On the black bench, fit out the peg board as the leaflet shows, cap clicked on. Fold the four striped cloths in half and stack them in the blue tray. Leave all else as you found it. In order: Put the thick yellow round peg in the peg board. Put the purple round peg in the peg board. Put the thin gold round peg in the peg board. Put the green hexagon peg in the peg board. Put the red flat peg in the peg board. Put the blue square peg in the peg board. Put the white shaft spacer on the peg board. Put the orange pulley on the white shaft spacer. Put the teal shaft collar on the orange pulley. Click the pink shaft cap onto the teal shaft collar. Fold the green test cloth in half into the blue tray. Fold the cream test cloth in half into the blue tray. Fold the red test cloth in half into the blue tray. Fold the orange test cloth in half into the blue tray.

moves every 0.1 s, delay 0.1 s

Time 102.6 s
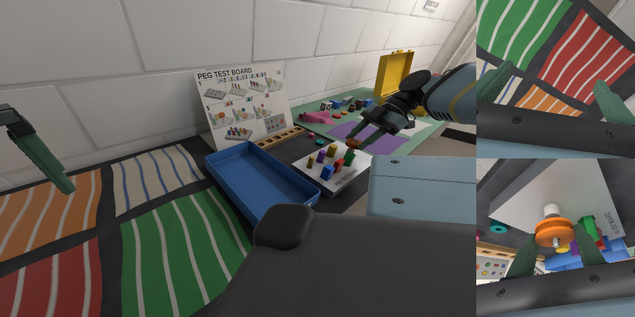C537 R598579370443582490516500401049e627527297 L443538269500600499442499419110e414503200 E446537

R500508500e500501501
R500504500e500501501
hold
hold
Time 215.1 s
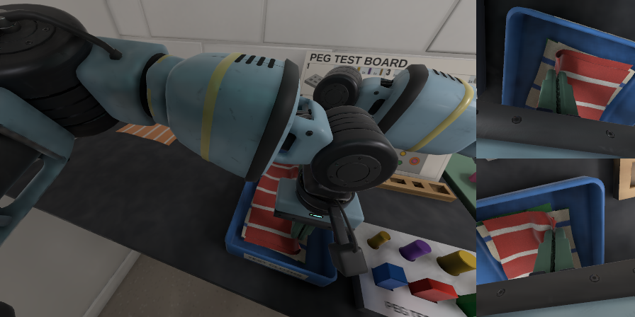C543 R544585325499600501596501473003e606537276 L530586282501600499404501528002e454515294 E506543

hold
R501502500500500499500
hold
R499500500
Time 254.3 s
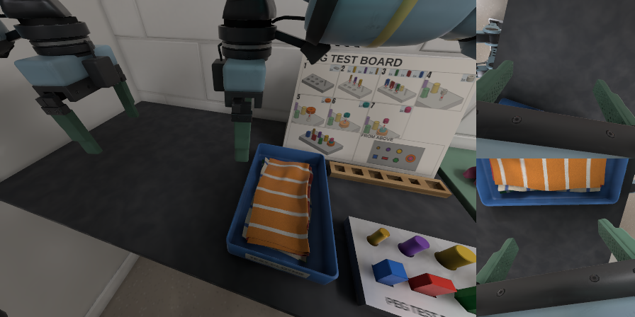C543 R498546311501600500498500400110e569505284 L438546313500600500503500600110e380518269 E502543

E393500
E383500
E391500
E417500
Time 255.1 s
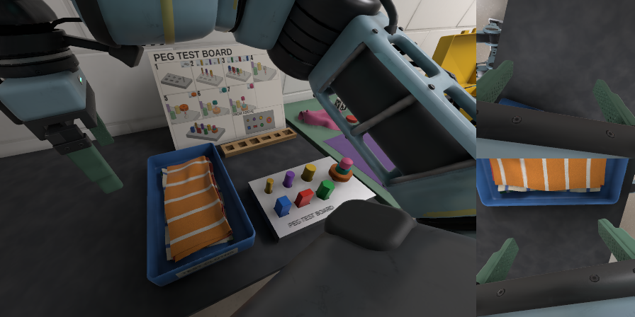C543 R450546294501600500557500418110e523505314 L400546260500600500443500582110e379518190 E466543

hold
hold
hold
hold
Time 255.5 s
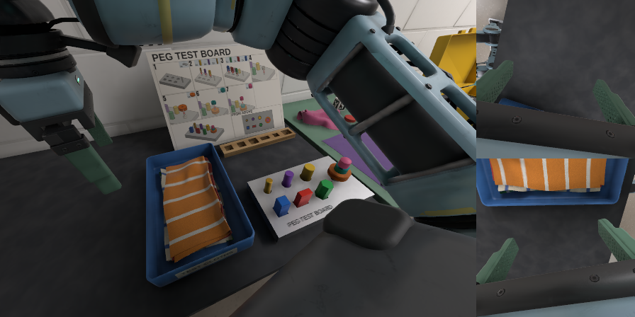C543 R449546294501600500557500418110e523505314 L400546259500600500443500582110e379518190 E466543

hold
hold
hold
hold
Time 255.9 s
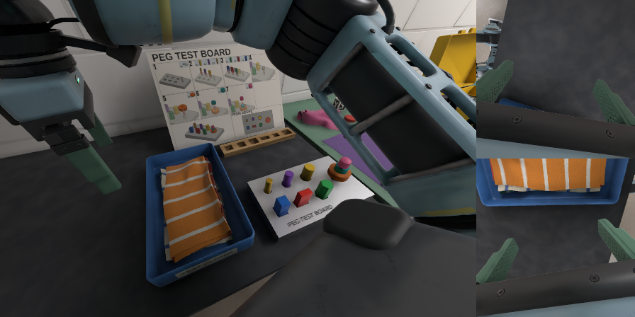C543 R449546294501600500557500418110e523505314 L400546259500600500443500582110e379518190 E466543

done
